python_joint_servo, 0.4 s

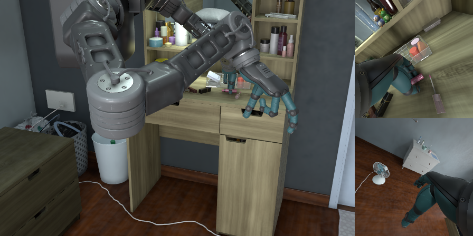R joints 45 65 -46 132 40 -102 85, 466 -297 1034, 0 0 -100, 83 -56 0, 96, tips 15 -12 123, 23 106 124, 6 106 125, -10 40 66. L joints 51 76 -91 79 44 -60 117, 411 677 765, -1 0 -100, -4 -100 0, 29, tips 14 -24 124, 24 -69 125, 6 -68 125, -10 -40 66. Torso joints 380. Base. Camera 341 -1190 1417, -9 91 -40, 100 10 0
right.servo_j([0.792, 1.127, -0.811, 2.306, 0.698, -1.784, 1.478])
right.gripper.move(0.096)
right.move_thumb(0.015, -0.012, 0.123)
right.move_index(0.023, 0.106, 0.124)
right.move_middle(0.006, 0.106, 0.125)
right.move_ring(-0.010, 0.040, 0.066)
left.servo_j([0.889, 1.332, -1.586, 1.374, 0.768, -1.046, 2.037])
left.gripper.move(0.029)
left.move_thumb(0.014, -0.024, 0.124)
left.move_index(0.024, -0.069, 0.125)
left.move_middle(0.006, -0.068, 0.125)
left.move_ring(-0.010, -0.040, 0.066)
torso.move(0.380)
base.move(0.000, 0.000, 0.000)

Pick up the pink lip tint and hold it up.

right.servo_j([0.793, 1.127, -0.810, 2.306, 0.699, -1.785, 1.477])
right.move_ring(-0.010, 0.040, 0.067)
left.servo_j([0.889, 1.333, -1.586, 1.377, 0.763, -1.052, 2.041])
left.gripper.move(0.019)
left.move_thumb(0.015, -0.030, 0.124)
left.move_index(0.024, -0.065, 0.125)
left.move_middle(0.006, -0.064, 0.125)
